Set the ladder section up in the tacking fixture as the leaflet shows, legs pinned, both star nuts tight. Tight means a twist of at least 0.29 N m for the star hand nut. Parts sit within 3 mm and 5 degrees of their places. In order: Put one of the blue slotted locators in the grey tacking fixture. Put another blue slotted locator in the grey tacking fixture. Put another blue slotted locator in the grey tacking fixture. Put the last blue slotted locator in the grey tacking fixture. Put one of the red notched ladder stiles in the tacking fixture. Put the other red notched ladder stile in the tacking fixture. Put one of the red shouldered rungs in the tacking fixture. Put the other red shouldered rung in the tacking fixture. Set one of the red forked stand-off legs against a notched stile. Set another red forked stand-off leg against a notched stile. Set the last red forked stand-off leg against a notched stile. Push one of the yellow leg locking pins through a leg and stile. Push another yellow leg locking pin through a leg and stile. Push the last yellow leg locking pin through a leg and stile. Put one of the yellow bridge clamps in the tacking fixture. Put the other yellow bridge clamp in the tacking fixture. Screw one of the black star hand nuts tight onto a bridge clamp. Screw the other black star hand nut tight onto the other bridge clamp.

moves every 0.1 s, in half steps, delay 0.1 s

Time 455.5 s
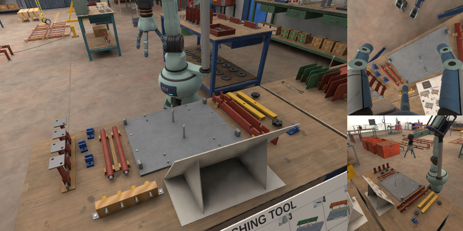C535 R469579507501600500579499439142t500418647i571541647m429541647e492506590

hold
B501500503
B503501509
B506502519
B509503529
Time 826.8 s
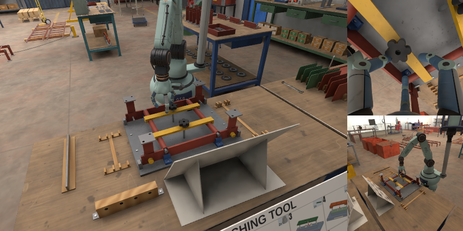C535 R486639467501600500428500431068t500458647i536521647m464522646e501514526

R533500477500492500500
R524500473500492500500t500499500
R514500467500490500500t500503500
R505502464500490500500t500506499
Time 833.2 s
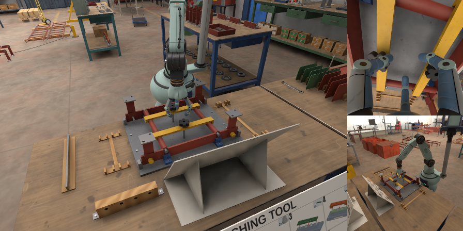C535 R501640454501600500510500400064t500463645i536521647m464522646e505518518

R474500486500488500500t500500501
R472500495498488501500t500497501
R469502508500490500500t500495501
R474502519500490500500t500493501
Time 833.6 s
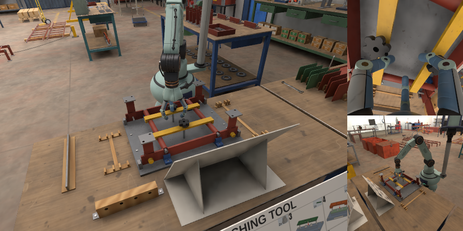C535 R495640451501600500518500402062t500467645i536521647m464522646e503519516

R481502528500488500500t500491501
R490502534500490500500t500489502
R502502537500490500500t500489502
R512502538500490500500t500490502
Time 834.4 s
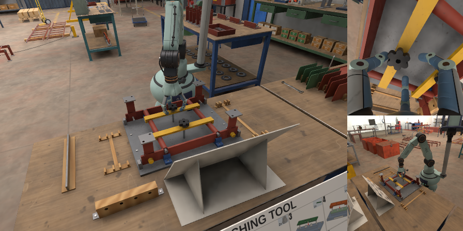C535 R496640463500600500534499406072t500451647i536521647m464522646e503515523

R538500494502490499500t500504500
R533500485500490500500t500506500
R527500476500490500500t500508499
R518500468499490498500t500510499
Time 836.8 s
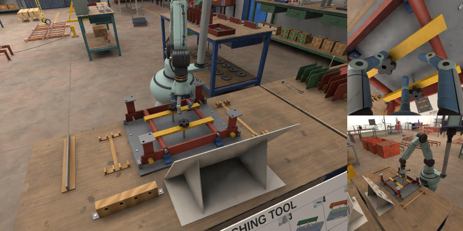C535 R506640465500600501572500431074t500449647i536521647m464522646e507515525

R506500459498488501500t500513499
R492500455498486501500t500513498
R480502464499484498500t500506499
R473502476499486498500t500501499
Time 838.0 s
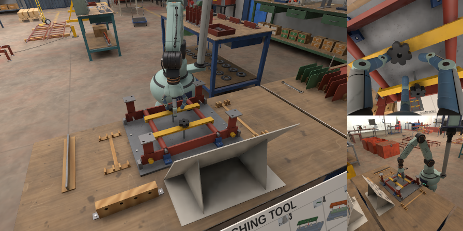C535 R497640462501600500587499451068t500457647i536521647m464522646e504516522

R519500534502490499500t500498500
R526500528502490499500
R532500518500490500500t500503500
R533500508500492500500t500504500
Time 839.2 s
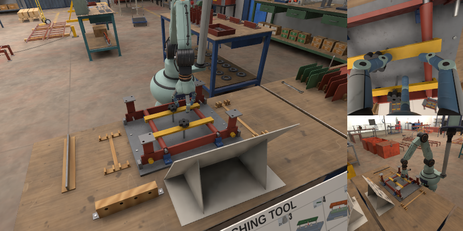C535 R511641469500600500593500464065t500462646i536521647m464522646e508514527

R463500524t500497500
R448500514t500495500
R442500499t500494501
R449500489
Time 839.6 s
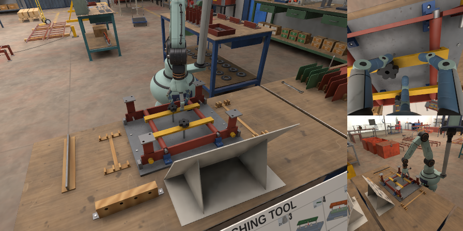C535 R502641473501600500594499465066t500460646i536521647m464522646e506512530

R473500491
hold
R500500500
hold
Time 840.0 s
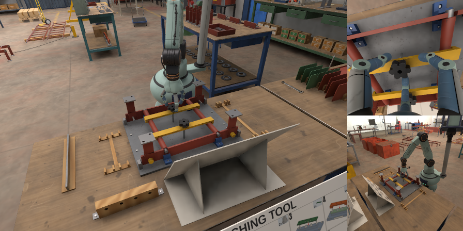C535 R497641471501600500594499465068t500458647i536521647m464522646e504513529

R497500495
R487500483
R483500476
R489500482
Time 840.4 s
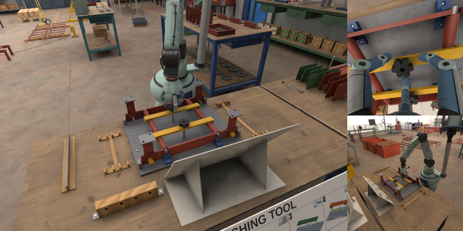C535 R495641469501600500594499465068t500458647i536521647m464522646e504513527

hold
hold
R501500502500494500500t500503500i498499500m501499500
R501502502500486500500t500505500i496498500m504497500
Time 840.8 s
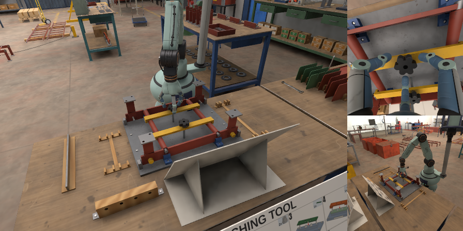C535 R494641467501600500594499466068t500458647i536521647m464522646e503514526

R501502502500484500500t500505500
R502500501500486500500t500506500i496498500
Rt500506500i496498500m504498500
Rt500506500i496498500m504498500
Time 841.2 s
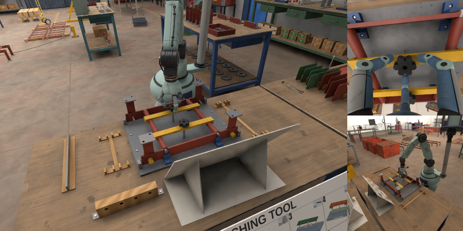C535 R495641468501600500597499476058t500464647i532518647m467519646e503514526

Rt500506500i496497500m504498500
Rt500506500i496497500m504498500
Rt500506500i496497500m504498500
Rt500506500i496498500m504498500
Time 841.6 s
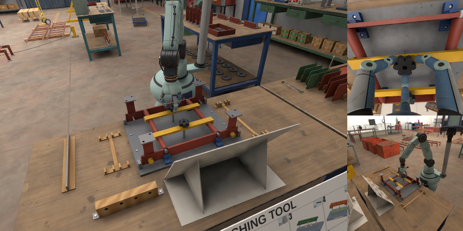C535 R495641468501600500597499476046t500472647i527515647m472517646e503514526

Rt500501499i496498500m504498500
Rt500500499i496498500m504498500
Ri496498500m504498500
Ri496498500m503498500
Rt500505499i494497498m505497499
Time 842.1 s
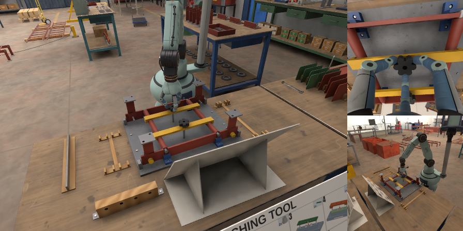C535 R495641468501600500597499476039t500472647i523513647m476514647e503514526

Rt500515494i483490491m517490492
Rt500524489i472484483m527484484
Rt500526487i469482480m530483481
hold
Rt500524488
hold
Rm528485482
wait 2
R501498502t500521490i473484483m526486485
Rt500516493i479488488m520490490
Rt500518492i477487487m522489488
Rt500520491i474485485m525487486
Rt500523489i472483482m527486483
Rt500524488i470483480m529485482
R501498502500504500500
R499498502500514500500
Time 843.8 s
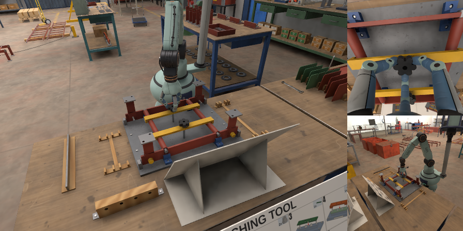C535 R494641468501600500597499476033t500475646i521512646m479512646e503514526

R499498502500526500500
R501498502501538502500
R501498502501550502500
R501498504500562500500
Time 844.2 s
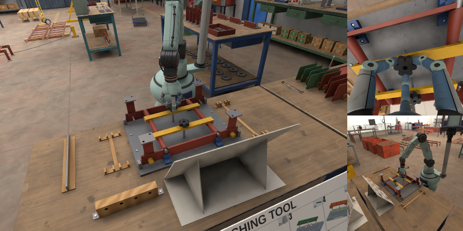C535 R494641468500600500591500459033t500475645i522512646m479513645e503514526

R501498504500558500500
R501498504500542500500t500523489m526482483
R501500502500500500500
Ri467486480m523480483
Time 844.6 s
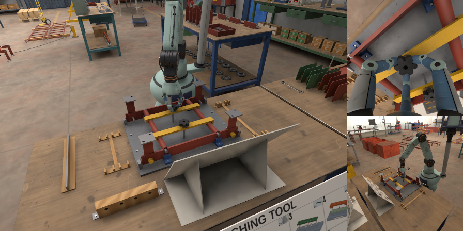C535 R494641467500600500570500429033t500475645i524510646m482515645e503514526

hold
hold
hold
hold
R501500502500508500500
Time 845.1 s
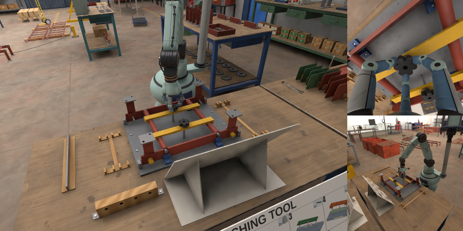C535 R494641467500600500575500433033t500475645i523511646m481513645e503514526

R501500502500514500500
R501500502500518500500i467487481
R501500502500518500500
R501498502500518500500
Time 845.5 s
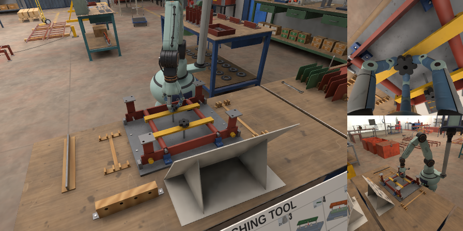C535 R494641467500600500569500427033t500475646i524510646m482514645e503514525

R501500502500518500500
Rt501523489i465488480m522479483
hold
hold
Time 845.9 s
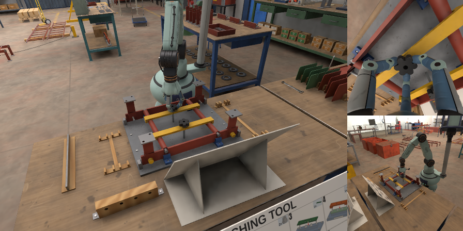C535 R494641467501600500563500423033t500475645i524510646m482515645e503514525

hold
Rt501523489i465490480m521478483
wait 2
Rt501512495i481493492m512489493
Rt500499500i500499500m501500500
Rt500498500i502501500m498501500
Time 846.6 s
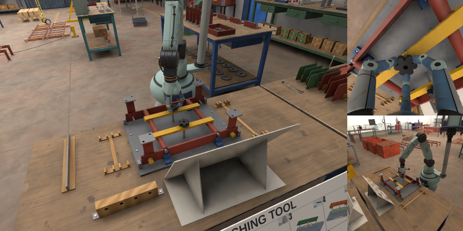C535 R494641467501600500563500423034t500475646i524510646m481515645e503514525

Rt500496500i503502500m497502500
Rt500494500i504504500m492503500
Rt500493500i504506500m490502500
R500500500500502500500i503505500m490501501
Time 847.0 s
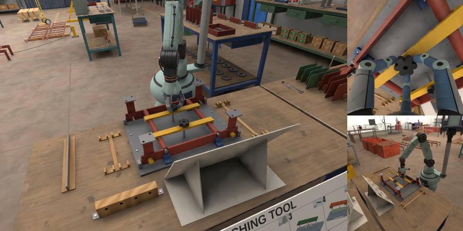C535 R494641468501600500562500422045t500469646i528513646m477518646e503514526

Rt500498501i501503500m495500501
Rm499499501
hold
R500486500
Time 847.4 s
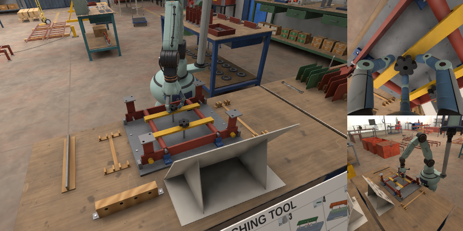C535 R494641468501600500562500421053t500466647i530517646m470518647e503514526

R500464500
R501438502
R501416502
R500404500
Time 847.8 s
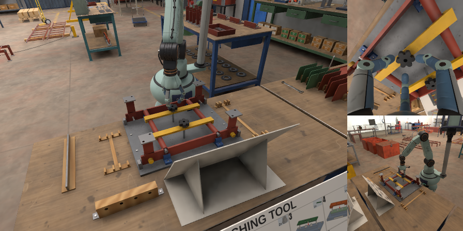C535 R494631468501600500562500421052t500466647i530517646m471517647e504512531

R500402500
R500416500
R500438500
R499464498
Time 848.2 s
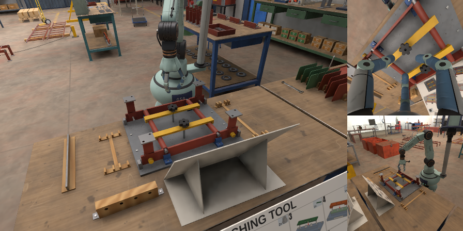C535 R494611468501600500562499421052t500466647i530517646m471517647e505508543

R499486498
hold
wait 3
R500502500
hold
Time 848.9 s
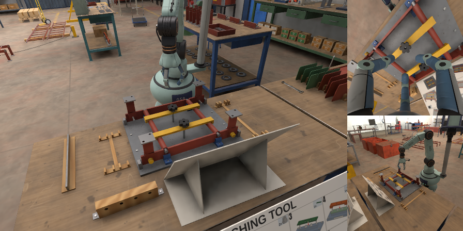C535 R494608468501600500562500421052t500466647i530517646m471517647e505508545

R499502498
hold
R500500500
hold
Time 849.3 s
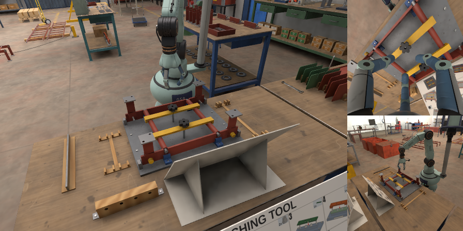C535 R494608467501600500562500421052t500466647i530517646m471517647e505508545

hold
hold
hold
hold
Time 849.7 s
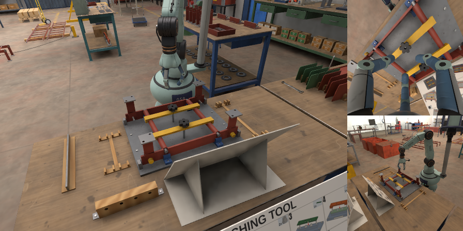C535 R494608468501600500562500421052t500466647i530517646m471517647e505508545

hold
hold
hold
hold
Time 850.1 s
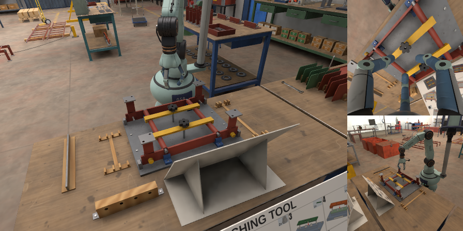C535 R494608468501600500562500421052t500466647i530517646m471517647e505508545

done
